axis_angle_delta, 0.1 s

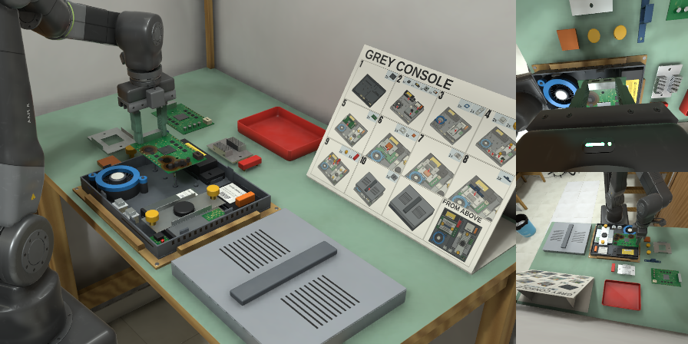R 463 121 83, 0 0 -100, 99 -13 0, 47. Base. Camera -286 -892 734, 63 58 -52, 68 -73 0

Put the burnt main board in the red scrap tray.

position: 3.6 -0.6 0.9; rotation: -0.72 0.69 -0.03 0.2; gripper: 3.7
base: 0.0 0.0 0.0
